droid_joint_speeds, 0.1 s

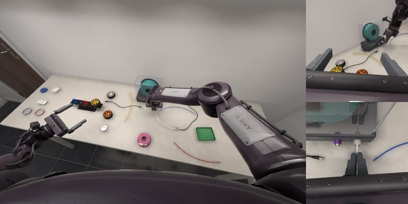R joints 76 -5 -123 52 -44 -16 -27, 610 20 44, 44 0 -90, -2 -100 -1, 3. L joints -56 77 1 88 43 49 -121, 420 433 218, 78 -62 -7, -61 -74 -29, 110. Torso joints 844. Base. Camera 128 8 746, 59 3 -80, 5 -100 0

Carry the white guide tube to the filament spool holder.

[-0.04, -0.06, -0.01, -0.20, 0.03, 0.10, -0.10, 1.00, 0.01, 0.00, 0.00, 0.00, -0.01, 0.00, 0.00, 0.00, 0.000, 0.000, 0.000, 0.00]
